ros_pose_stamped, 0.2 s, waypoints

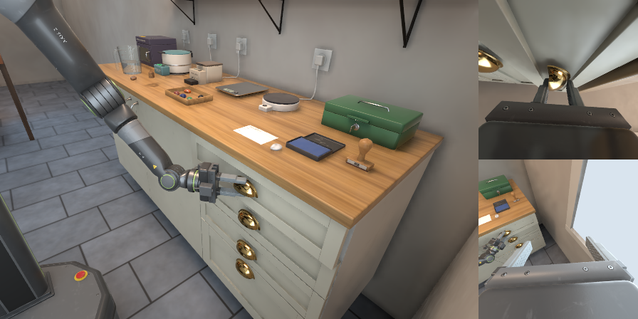R 620 131 449, 43 69 -58, 86 -50 5, 110. L 405 622 39, 78 63 0, 0 0 100, 33. Camera 825 223 465, -64 58 -50, 66 75 4
right_pose: {position: {x: 0.6200, y: 0.1307, z: 0.4485}, orientation: {x: -0.765, y: -0.453, z: -0.408, w: 0.209}}
right_gripper: {position: 0.1100}
left_pose: {position: {x: 0.4053, y: 0.6222, z: 0.0394}, orientation: {x: 0.303, y: 0.639, z: 0.638, w: 0.304}}
left_gripper: {position: 0.0335}

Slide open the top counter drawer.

right_pose: {position: {x: 0.6208, y: 0.1205, z: 0.4487}, orientation: {x: -0.765, y: -0.451, z: -0.409, w: 0.209}}
left_pose: {position: {x: 0.4070, y: 0.5632, z: 0.0388}, orientation: {x: 0.306, y: 0.639, z: 0.635, w: 0.307}}
left_gripper: {position: 0.0008}
